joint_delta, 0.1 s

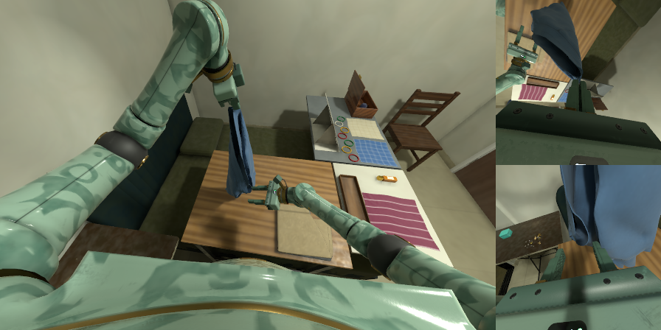R joints 27 16 -58 58 128 -47 -88, 418 16 1125, 15 90 -42, 99 -16 0, 53. L joints 63 14 -40 99 103 -144 -148, 514 82 1495, 39 -18 -90, 91 24 35, 2. Torso joints 738. Base. Camera 85 7 1768, 61 6 -79, 9 -100 0

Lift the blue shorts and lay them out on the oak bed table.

R517478498463512459494500 L501500500501501500501499 B500500500
